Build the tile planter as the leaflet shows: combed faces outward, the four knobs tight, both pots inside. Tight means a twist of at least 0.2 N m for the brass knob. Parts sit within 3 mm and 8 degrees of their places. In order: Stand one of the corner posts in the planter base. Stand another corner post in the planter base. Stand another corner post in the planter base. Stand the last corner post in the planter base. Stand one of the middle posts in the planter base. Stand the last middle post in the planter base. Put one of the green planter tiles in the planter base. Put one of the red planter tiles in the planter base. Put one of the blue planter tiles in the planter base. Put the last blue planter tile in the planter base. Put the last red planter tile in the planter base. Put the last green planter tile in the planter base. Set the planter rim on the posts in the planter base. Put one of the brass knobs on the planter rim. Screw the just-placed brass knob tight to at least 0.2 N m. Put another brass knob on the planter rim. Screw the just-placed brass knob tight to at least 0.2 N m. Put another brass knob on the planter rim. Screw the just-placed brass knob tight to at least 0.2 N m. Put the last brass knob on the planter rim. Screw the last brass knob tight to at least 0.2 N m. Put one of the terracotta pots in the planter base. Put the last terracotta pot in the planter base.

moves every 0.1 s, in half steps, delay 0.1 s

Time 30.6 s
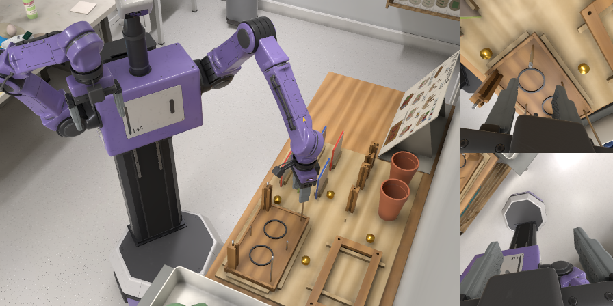C546 R422716489500600500410500456094e360705524 L556816514500600500529500404046e521713573

L641508609501442498500
L642508607501442498500e554524535
L641508609501444498500e560530534
L641510609501444498500
L641510609501444498500
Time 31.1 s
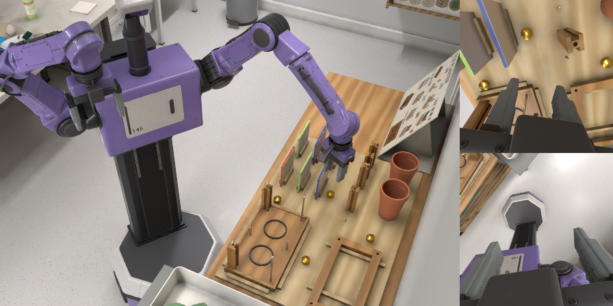C546 R422716489500600500410500456094e360705525 L584818534499600499564500423046e531716580

L636512605501446498500
L616524588501452498500
L592536568501462498500
L558548543501476498500
L531550523
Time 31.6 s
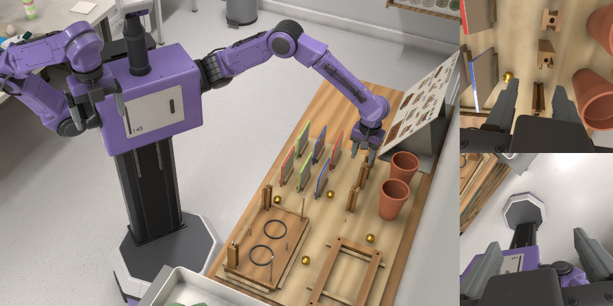C546 R422716489500600500410500456094e360705524 L609821553499600500587501450046e543726585

L514536509
L503520503
hold
hold
hold
